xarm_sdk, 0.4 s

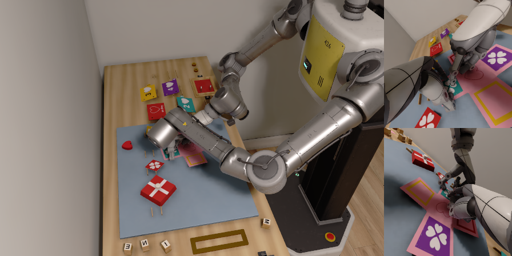R 564 -11 5, 20 3 -98, 97 14 20, 0, tips 27 85 102, 31 119 130, 6 44 70, -11 41 63. L 643 16 13, -14 -2 -99, -10 99 -1, 23, tips 15 -23 122, 17 -78 123, 7 -47 74, -11 -45 66. Base. Camera 720 895 942, -13 -72 -68, -98 18 0
right.set_servo_cartesian([563.9, -10.5, 4.6, 168.6, 0.1, 98.2])
right.set_gripper_position(0)
right.move_thumb(27.2, 85.2, 101.9)
right.move_index(31.1, 119.2, 130.5)
right.move_middle(5.6, 43.7, 70.2)
right.move_ring(-10.6, 40.6, 63.1)
left.set_servo_cartesian([643.2, 16.4, 12.8, -179.6, -8.1, -174.2])
left.set_gripper_position(191)
left.move_thumb(15.2, -22.9, 121.9)
left.move_index(17.0, -77.9, 123.4)
left.move_middle(6.7, -46.9, 74.3)
left.move_ring(-10.8, -44.8, 65.8)
base.move(0.0, 0.0, 0.0)

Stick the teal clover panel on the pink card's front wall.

right.set_servo_cartesian([563.4, -10.1, 1.1, 168.8, 0.1, 98.2])
right.move_thumb(27.2, 84.7, 102.4)
right.move_index(31.0, 118.5, 131.5)
right.move_middle(5.8, 43.6, 68.9)
right.move_ring(-10.5, 40.7, 63.7)
left.set_servo_cartesian([643.5, 16.3, 12.3, -179.7, -8.1, -174.1])
left.set_gripper_position(256)
left.move_thumb(14.1, -17.3, 124.0)
left.move_index(15.9, -84.3, 125.5)
left.move_middle(6.7, -46.8, 80.0)
left.move_ring(-10.8, -43.7, 70.5)
